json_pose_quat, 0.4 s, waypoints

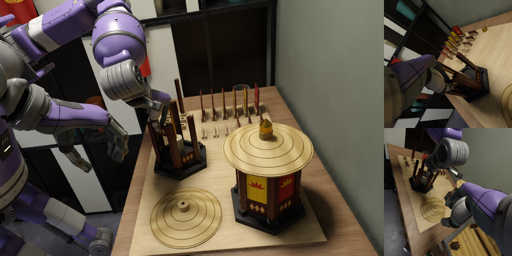R 380 -190 286, 1 0 -100, 77 64 1, 34, tips 15 22 124, 21 72 125, 4 71 125, -12 72 122. L 442 57 186, -19 15 -97, -46 -88 -5, 0, tips 15 -39 124, 16 -54 126, 7 -44 64, -10 -42 57. Base. Camera 588 -561 564, -8 84 -54, 99 0 -15
{"right": {"position": [0.380, -0.190, 0.286], "rotation": [0.003, 0.423, 0.906, 0.001], "gripper": 0.034, "thumb": [0.015, 0.022, 0.124], "index": [0.021, 0.072, 0.125], "middle": [0.004, 0.071, 0.125], "ring": [-0.012, 0.072, 0.122]}, "left": {"position": [0.442, 0.057, 0.186], "rotation": [0.051, -0.964, 0.235, 0.113], "gripper": 0.000, "thumb": [0.015, -0.039, 0.124], "index": [0.016, -0.054, 0.126], "middle": [0.007, -0.044, 0.064], "ring": [-0.010, -0.042, 0.057]}, "base": [0.000, 0.000, 0.000]}

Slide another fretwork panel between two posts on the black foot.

{"right": {"gripper": 0.035, "middle": [0.004, 0.072, 0.125]}, "left": {"position": [0.442, 0.057, 0.160], "rotation": [0.051, -0.964, 0.234, 0.115], "gripper": 0.001, "thumb": [0.016, -0.046, 0.121], "index": [0.017, -0.046, 0.123], "middle": [0.007, -0.044, 0.065], "ring": [-0.010, -0.041, 0.057]}}
